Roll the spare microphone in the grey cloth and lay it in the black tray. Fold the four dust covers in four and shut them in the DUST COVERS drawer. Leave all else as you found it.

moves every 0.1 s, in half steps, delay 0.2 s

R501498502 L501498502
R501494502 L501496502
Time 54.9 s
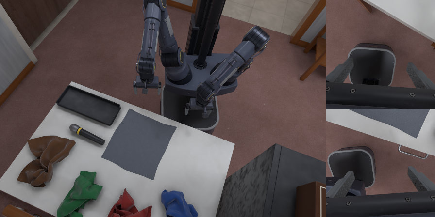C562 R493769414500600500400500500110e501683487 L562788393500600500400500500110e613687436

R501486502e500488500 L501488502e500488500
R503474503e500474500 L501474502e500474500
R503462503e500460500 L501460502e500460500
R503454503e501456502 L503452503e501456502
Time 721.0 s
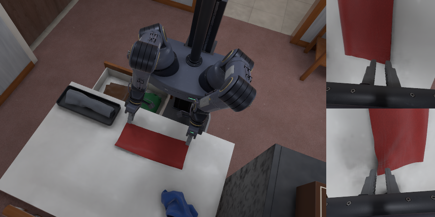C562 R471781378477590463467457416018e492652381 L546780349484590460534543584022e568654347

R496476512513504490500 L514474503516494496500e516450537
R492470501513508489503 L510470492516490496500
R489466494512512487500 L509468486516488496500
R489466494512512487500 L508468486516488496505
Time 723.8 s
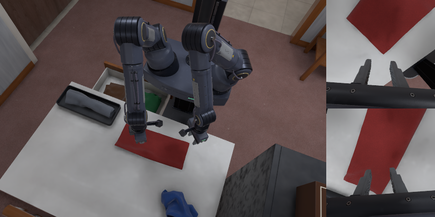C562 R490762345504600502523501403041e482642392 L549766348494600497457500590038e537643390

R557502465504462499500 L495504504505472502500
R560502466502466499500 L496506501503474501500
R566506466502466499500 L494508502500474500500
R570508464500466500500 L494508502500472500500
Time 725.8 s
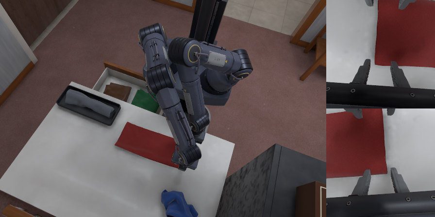C562 R536781321496600508595506469041e508674370 L545781348493600495405495531041e528655386

R501500502
hold
hold
hold
R499498503
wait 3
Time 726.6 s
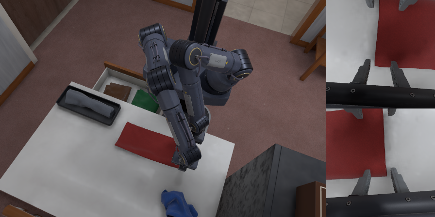C562 R536782321497600509595506469041e508675369 L545782347493600495405495531041e528655384

R497512499 L499512503e507502480
R496522495 L497524503e513506463
R497524497 L499524503e510508466
R499512498 L499514503
R499508503 L500508504
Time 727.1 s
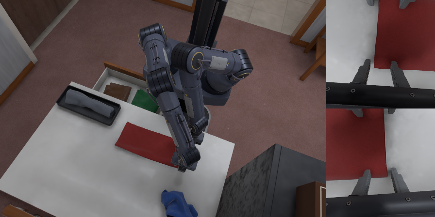C562 R535785320497600509595506469041e508678368 L545785348493600495405495531041e530656379

R499506503 L501506504
L501504502
hold
hold
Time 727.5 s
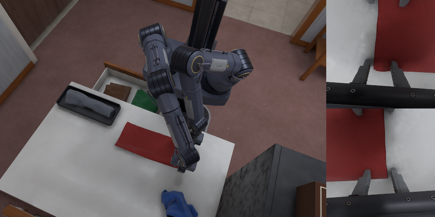C562 R535786320497600509595506469041e508679368 L544787348493600495405495531041e530657378

R499502503500500500497 L498502501500498500497
R497502503500500500494 L498502501500498500494
L496502501
R495502504500500500490 L497502503498500501496
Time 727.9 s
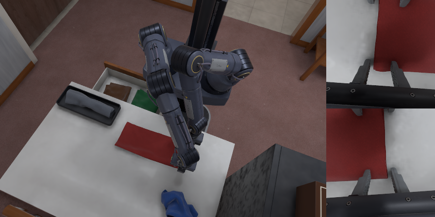C562 R535787320497600508595505469041e508678368 L544787348493600495405495530035e530657379

R493502505 L495502504
R491502506501500502494 L495502504500500500494
R493502505
R493502505501500502497 L497502503500500500497
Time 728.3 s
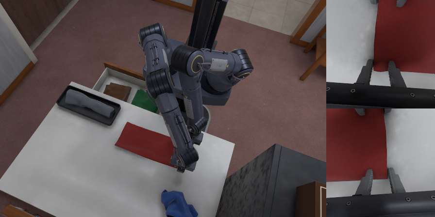C562 R535787320498600508595505470027e507678368 L543787348493600495405495530026e530657379

R493502505 L495502504
R493502505501500502495 L497502503500500500497
R491502506 L494502502
R493502505501500502497 L496502501499500498496
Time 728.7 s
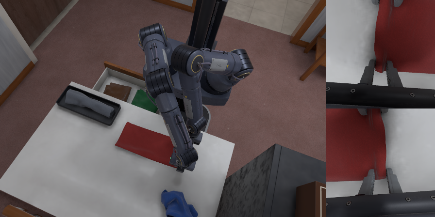C562 R534787320497600508595505470020e507678368 L543787348493600495405494530020e530657379

R493502505 L495502504
R495502504500500500497 L497502503500500500496
R493504505 L495502504
R495504504500500500493 L495502504500500500493
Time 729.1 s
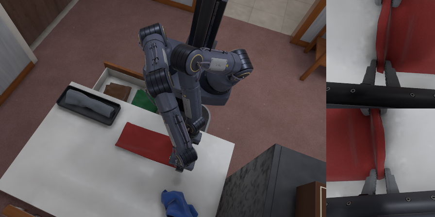C562 R533787321497600508595506470014e506677368 L542787349493600495405495530014e529657380

R495504504500500500493 L495502504
R497504503 L495502504500502500494
L495502504500500500494
R495504504 L494502502500500500494
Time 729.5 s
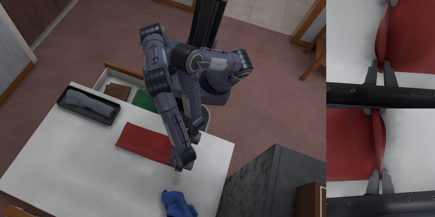C562 R532787321497600508595505470006e505677368 L541786349493600495405495530011e529657380

R495504504500500500490
hold
hold
R497502503 L499500503
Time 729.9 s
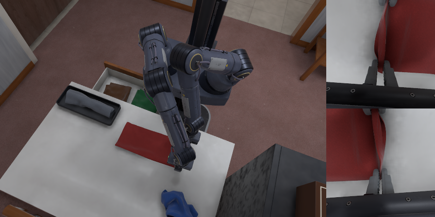C562 R532787321497600508595505470005e505677368 L541786349493600495405495530011e529657381

R497500503 L497498503
R497498503 L497496503
R499494503 L497492503
R499492503 L499490503
R499488503 L499488503
R499486503 L499488503
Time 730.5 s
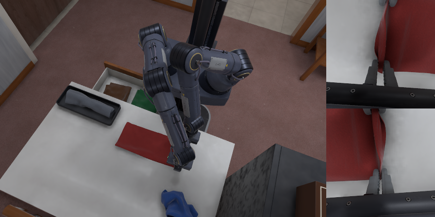C562 R531786321497600508595505470005e505676369 L540786349493600495405495530011e529656382

R499484503 L499486503
R499484503 L499486503
R499486503 L499486503
R499490503 L499490503
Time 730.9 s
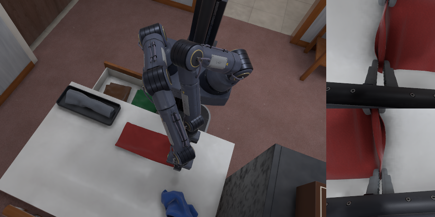C562 R531784321497600508595505470005e504674369 L540783349493600495405495530011e530654384

hold
hold
hold
R494482502 L495482504
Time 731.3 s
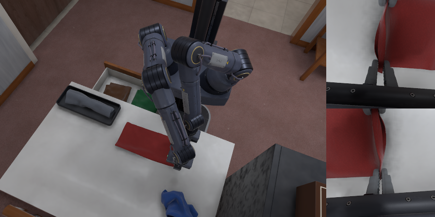C562 R531782322497600508595505470005e504673370 L540781349493600495405495530011e530653385

R489466504 L490466506
R486456508 L486458508
R486458508 L485460506
R485456506 L485458506
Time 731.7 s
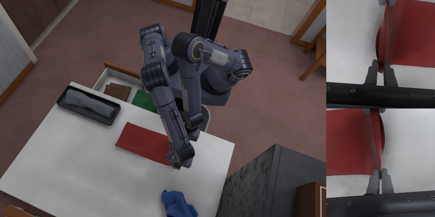C562 R529777322497600508595505470005e502669371 L538776350493600495405495530011e530650390

R487460505 L487460505
R493474505 L493476505
hold
R501498502
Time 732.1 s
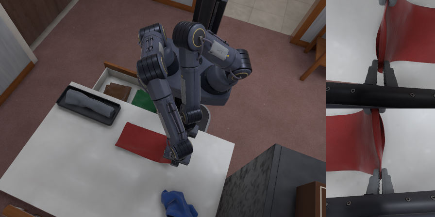C562 R526769323497600508595505470005e499663374 L535769351493600495405495530011e531646398

hold
L501498502
R499496503500502500500 L499494503
R486478508500506500500 L490476506499506498500
R473458513499510498500 L480458510499512496500
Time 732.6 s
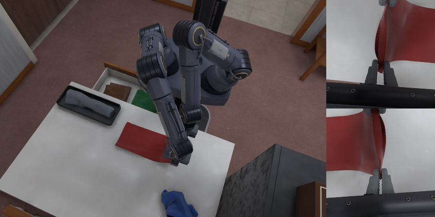C562 R526769323497600508595505470005e499663374 L535769351493600495405495530011e531646398

R466444518499514496500 L477446513497514497500
R465444520499516496500 L477444513499514496500
R467446519499516496500 L479446512499514496500
R467446519499514496500 L481446512499516496500
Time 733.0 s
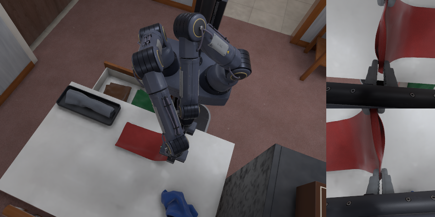C562 R521761325499600508593504462005e493655379 L532761353494600495407497538011e533643409

R467444519499514496500 L483446511499516496500
R468446521499516498500e478460537 L485448510499516496500
R466448522499522498500e483462539 L485448510499520498500
R466446524500526500500 L487448511500524500500
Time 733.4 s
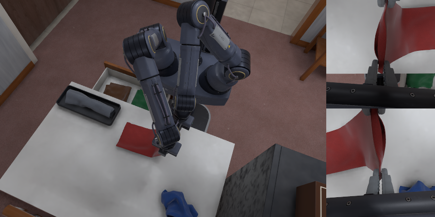C562 R514750329503600506588501453005e487646386 L528749354497600494412500548011e536640419

R465446526500528500500 L488446513500528500500
R465444531500530500500 L486444514500530500500e524484527
R466446533500530500500 L486446514500530500500e516492530
R468446534502528499500 L490448513500528500500e518492525
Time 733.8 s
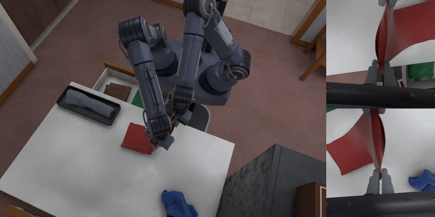C562 R507739334504600505578500437005e483638396 L525739357496600495422500563011e542636424

R469446536502530499500 L490448513500530500500e526484516
R471448535500530500500 L494448511500530500500
R476452533501528502500 L495452509500528500500
R478452532501530502500 L498454505500528500500
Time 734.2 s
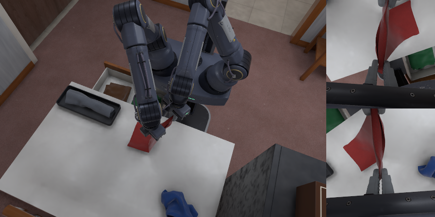C562 R500728341506600504563500422005e480631406 L522728359495600496437500578011e547633429

R483454533500532500500 L500456504500532500500e541474490
R485456534500532500500 L501458504500534500500e545474484
R488458535500532500500 L501458504500532500500e538478487
R490460534500534500500 L501460502500532500500e523488498
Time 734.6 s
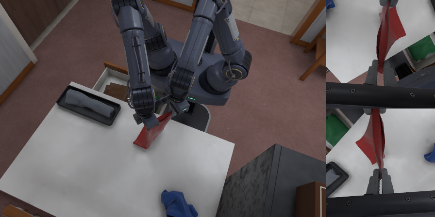C562 R495719347506600503545500411005e479627417 L521719360494600497455500589011e555628427

R490462536500534500500 L501460502500532500500e517492500
R492464535503532501500 L503464503500532500500e511496502
R495462536503532501500 L503464503500534500500e508496503
R497464536500534500500 L503466501500534500500e509496501
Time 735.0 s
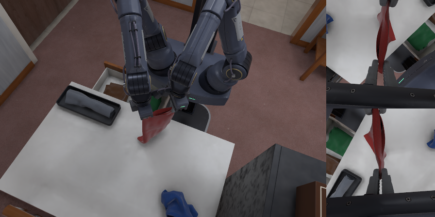C562 R493711354507600501523500403005e478623427 L521711360493600499477500597011e559626427

R501466536500534500500 L501466502500534500500e507498502
R504466533500534500500 L501466504500532500500e503500503
R506466532500532500500 L503466503500530500500e505496502
R508468531500530500500 L503468503500530500500e506496500
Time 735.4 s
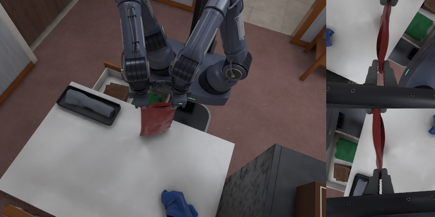C562 R492704361507600500499500400005e477621436 L521704360493600500501500600010e561626428

R510470531500528500500 L505470502500530500500e509496496
R512472530501528502500 L505472502500528500500e504500500
R512470530500530500500 L504472500500528500500e501500502
R512474530500528500500 L503474503500526500500e502498499
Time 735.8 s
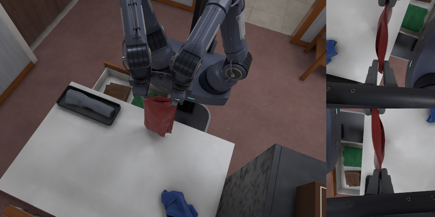C562 R493698367507600498478500402004e477621444 L522697361493600502522500597010e562625427

R508484520 L503484503500518500500
R506492509500506500500
R503498501
hold
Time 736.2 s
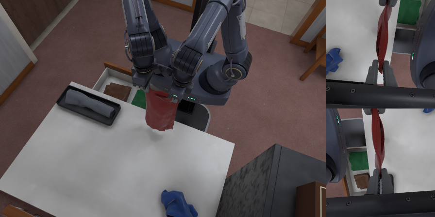C562 R495694372506600497463500407004e476621449 L522693361494600503537500593010e563624427

hold
hold
R503500503 L503498503
R505498502
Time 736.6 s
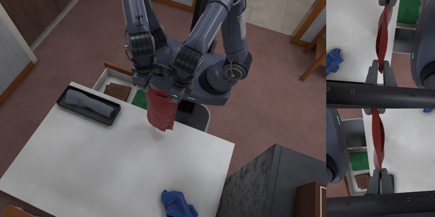C562 R495694372507600497463500407004e476621449 L522693361494600503537500593010e563624427

L503498503
hold
R503500501
hold
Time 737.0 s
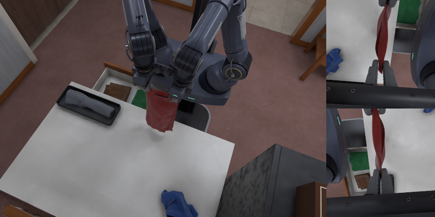C562 R495694372506600497463500407004e476621448 L522693361494600503537500593010e563624427

hold
hold
hold
hold
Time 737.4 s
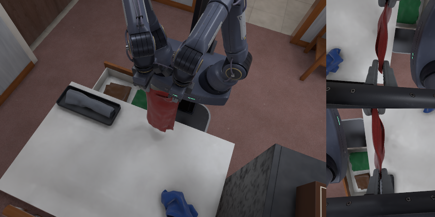C562 R495694372506600497463500407004e476621448 L522693361494600503537500593010e563624427

hold
hold
hold
hold
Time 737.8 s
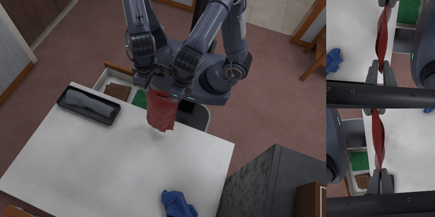C562 R495694372506600497463500407004e476621448 L522693361494600503537500593010e563624427

hold
B499498500
B497491500
B493482500
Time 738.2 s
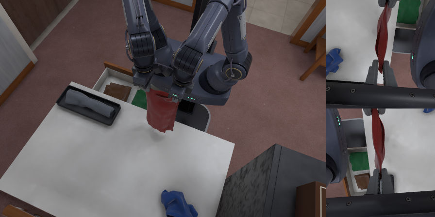C562 R495694372506600497463500407004e476621449 L522693361494600503537500593010e563624428

B490473500
B486465500
B483457500
B481450501
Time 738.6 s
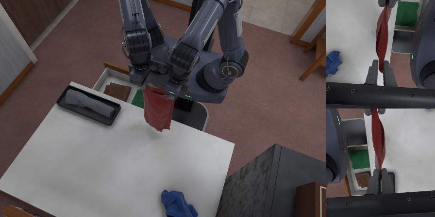C562 R489694377506600497463500407004e468621456 L516693367494600503537500593010e555624435

B479443501
B477438500
B475436500
B474432500
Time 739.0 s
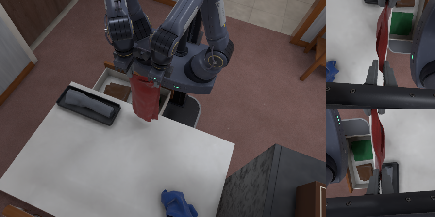C562 R473694392506600497463500407004e450621472 L499693382494600503537500593010e538624451

B473430501
B474431500
B474432500
B476436500
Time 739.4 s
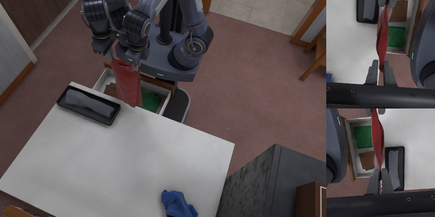C562 R451694412506600497464500407004e428621492 L478693402494600503537500593010e515624471

B477440501
B478443501
B481452500
B484459500
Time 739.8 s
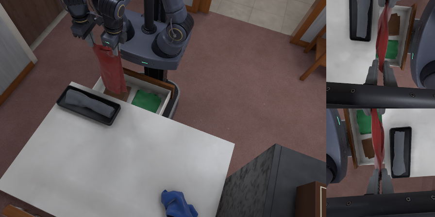C562 R430694431507600497464500407004e408621510 L457693421494600503537500593010e495624489

B487465500
B491474500
B494483500
hold
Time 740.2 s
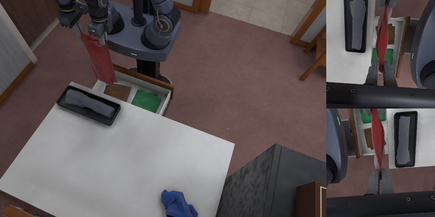C562 R417694443507600497464500407004e396621520 L444693432494600503537500593010e484624500

hold
hold
hold
hold
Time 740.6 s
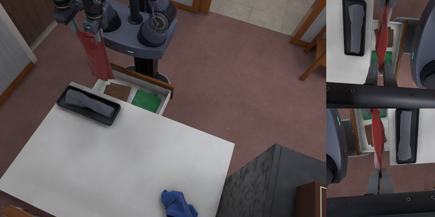C562 R415694445506600497464500407004e395621521 L442693434494600503537500593010e482624501

hold
hold
hold
hold
